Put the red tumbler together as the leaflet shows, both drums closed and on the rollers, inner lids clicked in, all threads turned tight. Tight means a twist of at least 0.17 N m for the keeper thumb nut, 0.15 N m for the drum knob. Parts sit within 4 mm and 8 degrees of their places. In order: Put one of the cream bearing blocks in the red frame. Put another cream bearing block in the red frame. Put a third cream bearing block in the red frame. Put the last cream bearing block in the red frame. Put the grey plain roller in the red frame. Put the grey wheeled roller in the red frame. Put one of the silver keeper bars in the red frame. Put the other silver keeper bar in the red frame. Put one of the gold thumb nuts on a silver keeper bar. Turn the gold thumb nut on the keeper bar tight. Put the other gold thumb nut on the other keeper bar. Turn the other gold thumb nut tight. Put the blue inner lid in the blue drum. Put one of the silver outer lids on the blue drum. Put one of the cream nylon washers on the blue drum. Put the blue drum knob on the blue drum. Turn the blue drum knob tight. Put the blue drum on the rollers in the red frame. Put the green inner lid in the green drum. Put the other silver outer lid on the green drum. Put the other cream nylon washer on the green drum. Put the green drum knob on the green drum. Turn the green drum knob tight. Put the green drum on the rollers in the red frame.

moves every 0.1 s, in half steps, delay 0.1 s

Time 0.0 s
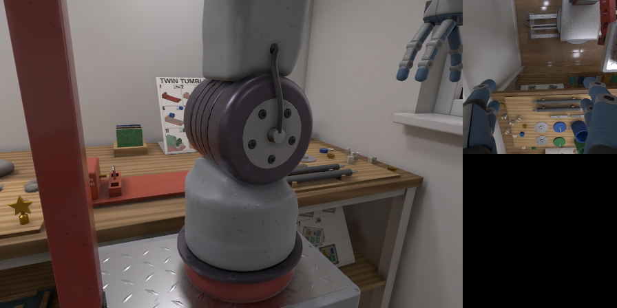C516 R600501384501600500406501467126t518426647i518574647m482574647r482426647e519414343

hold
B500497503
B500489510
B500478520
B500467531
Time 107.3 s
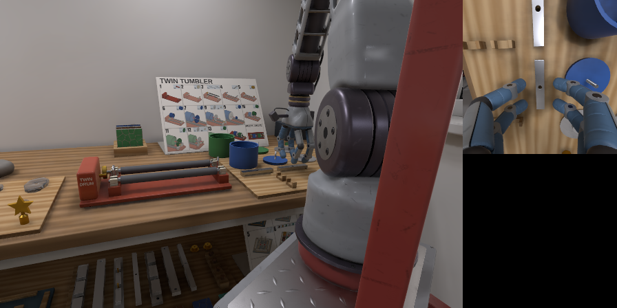C516 R551562448500600500465500594039t518472646i518528646m482528647r482472647e550426389

R500512500t500501501i500499501m500498500r500502500
R499524499t500504501i500496501m500495500r500505500
R497528500i500495500m500495500r500505500
R500524500t500502499i500497499m500497499r500503499
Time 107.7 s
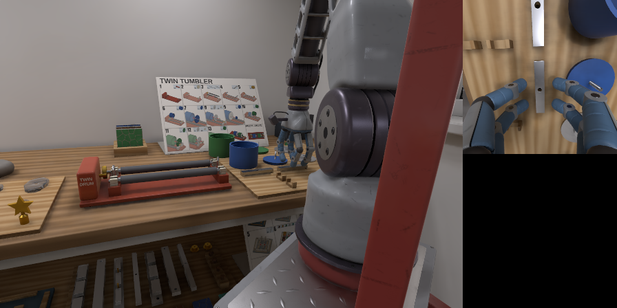C516 R551565448500600500465500594035t518475647i518526647m482525647r482475647e550427391

R500520500t500508498i500489497m500489497r500511497
R500512500t500503499i500497499m500497499r500503499
R500506500t500508498i500490497m500490497r500510497
Rt500498501i500504502m500504502r500496502
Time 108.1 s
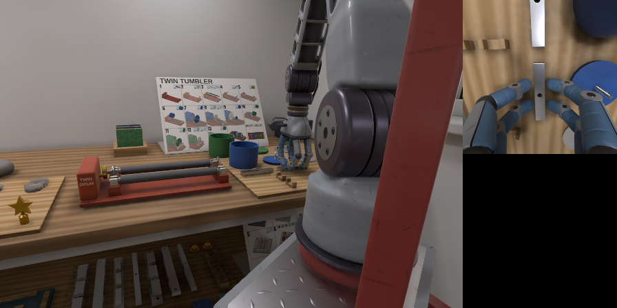C516 R551569448500600500465500594022t518480646i518519645m482518645r482482645e550429394

R500500500t500497501i500504502
Rm500506502r500494502
Rt500501500i500499500m500499500r500501500
Rt500504500i500495500m500495500r500505500
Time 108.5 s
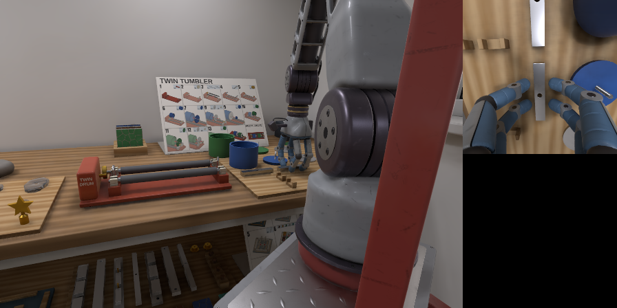C516 R551569448500600500465500594027t518478646i518521647m482521647r482479647e550429394

hold
Rt500504500i500495500m500495500r500505500
Rt500504500i500495500m500495500r500505500
Rt500504500i500496500
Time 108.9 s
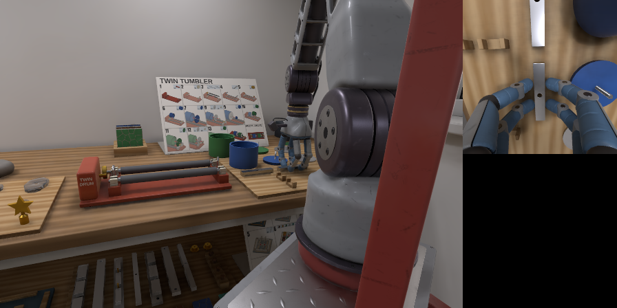C516 R551569448500600500465500594016t518483646i518516647m482516647r482484647e550429394

Rt500499500i500499499m500499499r500501499
Rt500503498i500493497m500493497r500507497
Rt500508496i500487494m500487494r500513494
Rt500511495i500484493m500484493r500517493
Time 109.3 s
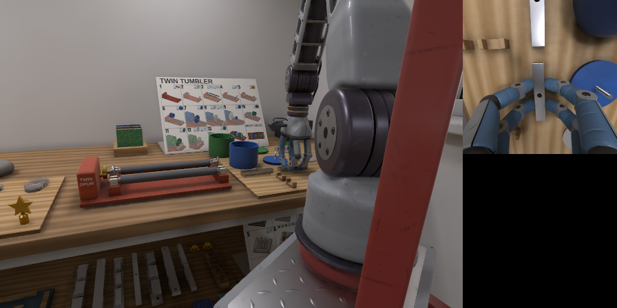C516 R551569448500600500465500594013t518485646i518513646m482514646r482486646e550429394

Rt500510496i500486494
R500492500
R500484500r500515494
R500476500
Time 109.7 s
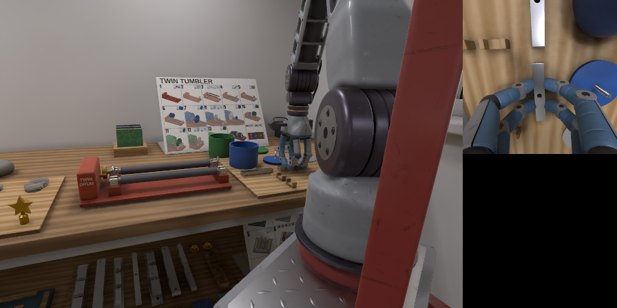C516 R551568448500600500465500594011t518486645i518513646m482514646r482487646e550428394

R497468500500498500500
R484454496500488500500
R464446488500472500500
R436442477500448500500
